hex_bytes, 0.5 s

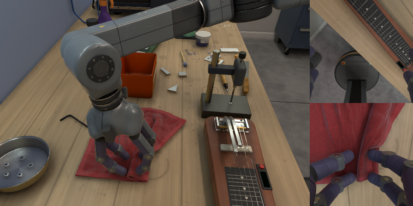R -48 473 380, 21 98 -1, 97 -21 -9, 21, tips 22 -21 176, 22 20 176, -22 20 176, -22 -20 176. L 265 229 102, 0 100 0, -64 0 77, 151, tips 22 88 176, 22 -88 176, -22 -88 176, -22 88 176. Camera 504, 1 62 79, 100 -1 0

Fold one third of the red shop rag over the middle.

8237E775D87C7E1817C308007B37FF8008558008008467F78007B37FC800800800800800800000800800800800800800800800800800800800
